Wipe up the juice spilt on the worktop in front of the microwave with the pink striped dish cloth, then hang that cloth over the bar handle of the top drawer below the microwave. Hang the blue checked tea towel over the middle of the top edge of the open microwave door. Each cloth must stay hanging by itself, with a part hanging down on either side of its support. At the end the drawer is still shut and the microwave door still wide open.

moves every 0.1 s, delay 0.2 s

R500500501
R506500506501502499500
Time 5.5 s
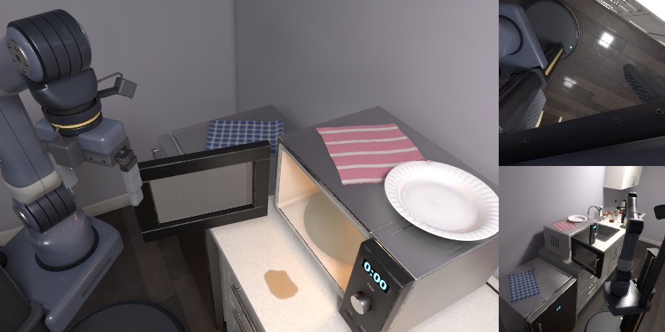C541 R440601352501600500595499469110e376570400

R514500514502505498492
R525500524503508496500
R535500532504512494495
R541501538504514493500
R542501539505514492495
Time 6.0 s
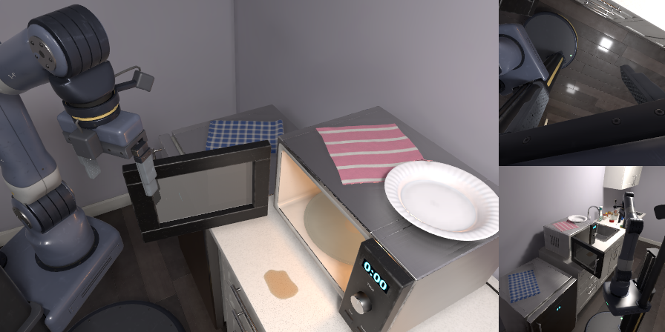C541 R452601363508600504589495455097e378570400

R541500539505514492500
R541500538505514492495
R542500538506514492500
R542499538506514492495
R542500538505514492500
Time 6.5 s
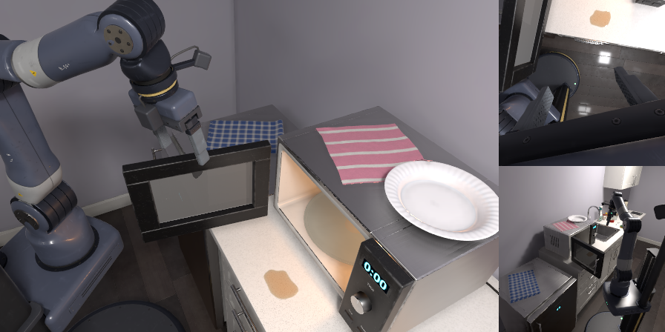C541 R473601382522597509575489435087e383571400

R542500539505514492495
R542500538505514492500
R542499538505514492494
R543499538505514491500
R542500537506514491495
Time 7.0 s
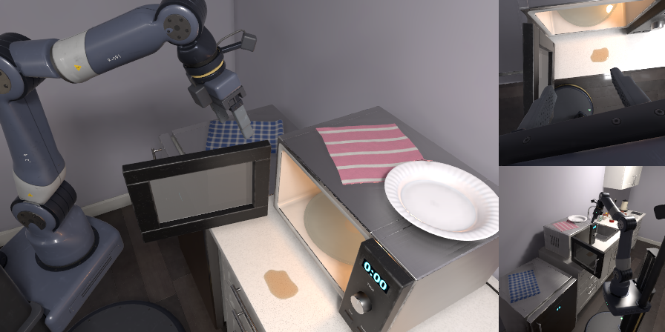C541 R498601405539592509551487415071e393572402

R541500536506514492500
R541499536505514492495
R543499538505514492500
R542499538505514492495
R541501535505514492500
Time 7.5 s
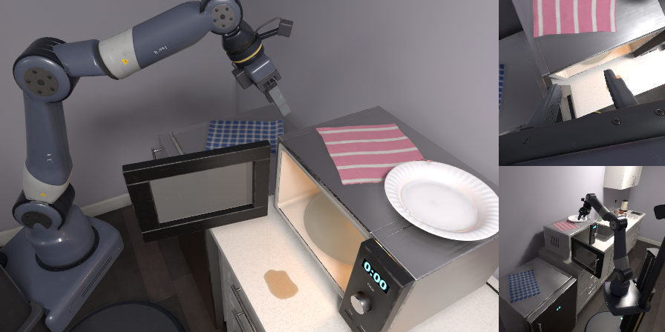C541 R520601425553585506525491404057e408578408

R540502535505515491494
R538506532505515491500
R534511528506515491500
R530518522504511493500
R526525518502505496500
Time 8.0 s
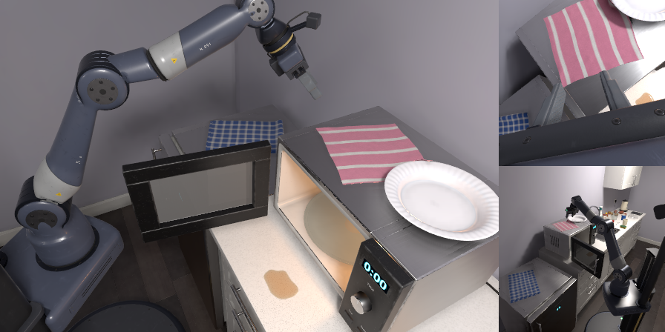C541 R541605442565576497497499400050e426589419

R520534513
R514539506500500500500
R509540501
R508542499
R505536499
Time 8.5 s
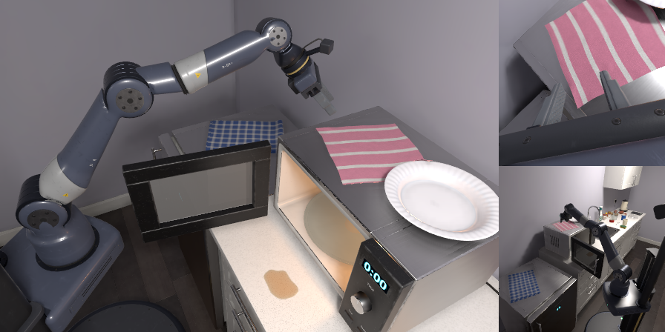C541 R550625447566575496494500400050e432595423

R504528499
R502516499
hold
hold
R498499500
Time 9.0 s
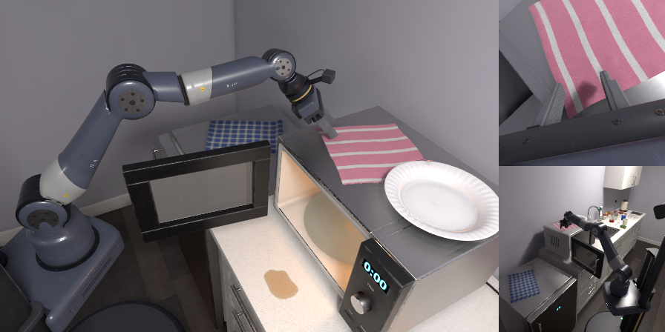C541 R552636447567575496494500400050e433596423

hold
hold
R499501499
R499504499
R499505500
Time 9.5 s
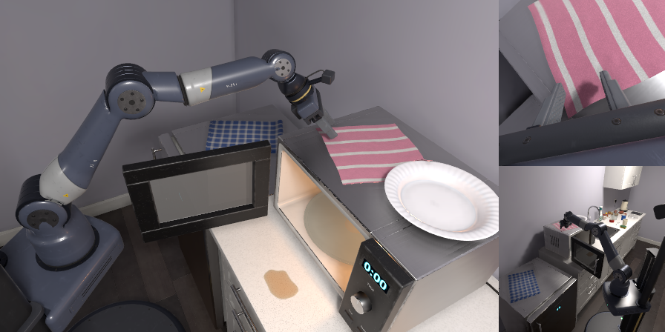C541 R552636447567575496494500400050e433596423

R499505500
R499505500
R499505499
R499505499
R499499500
